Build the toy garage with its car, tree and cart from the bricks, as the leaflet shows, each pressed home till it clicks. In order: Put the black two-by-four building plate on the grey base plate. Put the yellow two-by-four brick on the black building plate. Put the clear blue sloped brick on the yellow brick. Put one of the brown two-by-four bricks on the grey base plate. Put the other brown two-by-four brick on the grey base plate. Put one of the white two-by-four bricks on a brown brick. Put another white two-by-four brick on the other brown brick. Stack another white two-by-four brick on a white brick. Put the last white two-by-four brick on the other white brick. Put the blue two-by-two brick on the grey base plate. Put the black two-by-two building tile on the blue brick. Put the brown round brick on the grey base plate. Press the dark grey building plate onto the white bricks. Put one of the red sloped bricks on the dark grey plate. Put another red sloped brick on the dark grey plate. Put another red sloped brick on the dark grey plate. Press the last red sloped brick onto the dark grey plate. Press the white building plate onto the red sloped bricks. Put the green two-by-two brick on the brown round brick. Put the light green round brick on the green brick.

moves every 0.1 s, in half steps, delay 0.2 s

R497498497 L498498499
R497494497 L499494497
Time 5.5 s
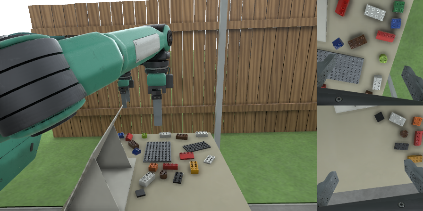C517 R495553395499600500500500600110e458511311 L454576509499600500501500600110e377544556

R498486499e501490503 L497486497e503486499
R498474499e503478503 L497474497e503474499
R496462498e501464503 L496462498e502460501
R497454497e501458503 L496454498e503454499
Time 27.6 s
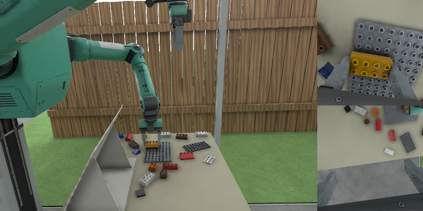C517 R513508434499600500500500600110e476465350 L485625491500600500600500495062e461515562

L498518499
L498522499
L498520499
hold
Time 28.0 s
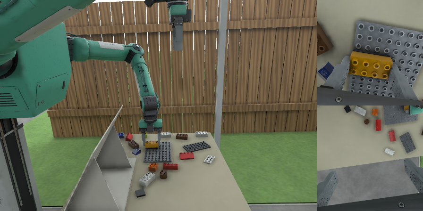C517 R513508434499600500500500600110e477465350 L484626491501600501600499495063e461516562

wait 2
L498508499
L498502499500500500510
L498500499
hold
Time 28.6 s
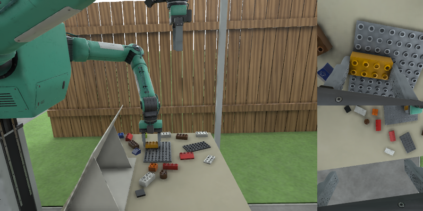C517 R513508434499600500500500600110e477465350 L484626491500600501600500495062e461516562

hold
L496494498
L497484497
L499472497
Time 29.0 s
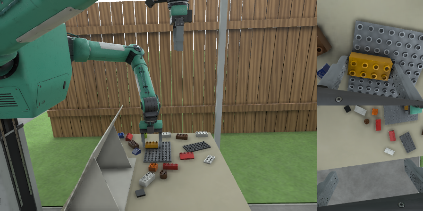C517 R513508434499600500500500600110e476465350 L485627491500600500600500495072e461516562

L495462496498506499500e498478504
L487460495498514499500e496472509
L473468487493532501500e488492514
L459482479490548502500e482512516
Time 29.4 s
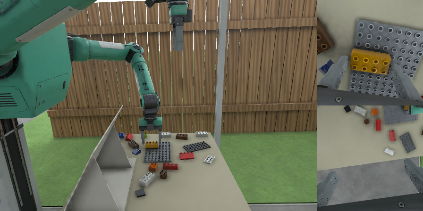C517 R513508434499600500500500600110e477465350 L484622490500600500600500494072e460513563

L450494475488560504500
L444500472487566505475
L446504473488564508500
L452504475490556509500
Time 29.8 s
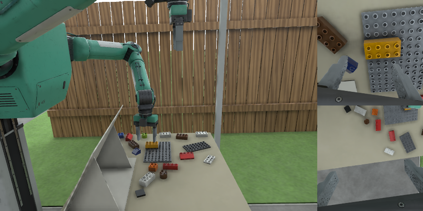C517 R513508434499600500500500600110e477465350 L475618486497600493591500457072e457513566

L465508481493540506500
L476514490497524503500e502520494
L488516497497512501500e496524500
L496514500e492524503
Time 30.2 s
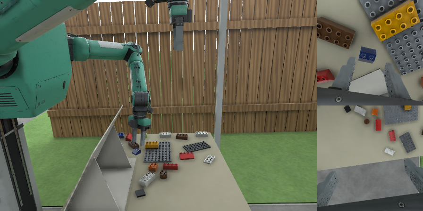C517 R513508434499600500500500600110e477465350 L467619482489599489571500430047e458513565

L498506499500500500500e498512499
Le502506496
hold
L499498497
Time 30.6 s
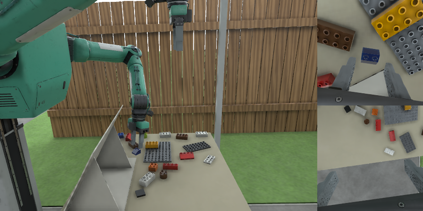C517 R513508434499600500500500600110e476465350 L466622482488599488567500426047e457518566

L499500497
L497510497500498500500
L495522496
L494528498500498500500
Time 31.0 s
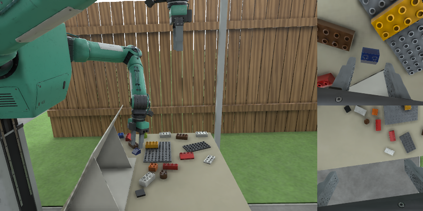C517 R513508434499600500500500600110e476465350 L466622482488599488568500426047e457518565

L494528498500498500500
L496520498
L498510499500500500460
L498502499500500500460
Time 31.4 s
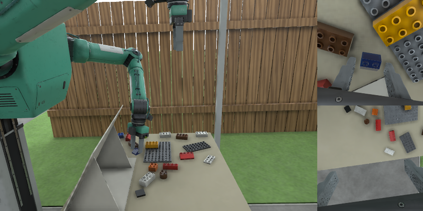C517 R513508434499600500500500600110e476465350 L465628481487598488569500427047e458521564

L498500499500500500466
hold
L498496499
L498486499
L499472497
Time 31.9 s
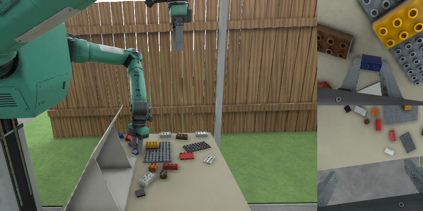C517 R513508434499600500500500600110e476465350 L465629482487598488569500427030e458522564

L503460499500506500500
L509452504500514500500
L526454511500534500500
L541462517500552500500
